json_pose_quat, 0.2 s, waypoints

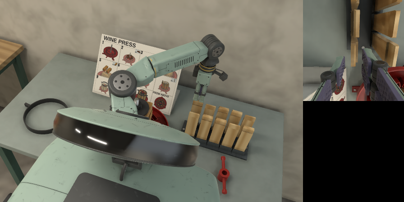R 774 -79 215, -1 0 -100, -100 0 1, 27. Base. Camera -132 -113 1068, 67 18 -72, 32 -95 6
{"arm": {"position": [0.774, -0.079, 0.215], "rotation": [0.004, 0.706, -0.708, -0.003], "gripper": 0.027}, "base": [0.000, 0.000, 0.000]}

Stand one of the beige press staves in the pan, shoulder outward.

{"arm": {"position": [0.774, -0.079, 0.213], "rotation": [0.003, 0.706, -0.708, -0.002]}}
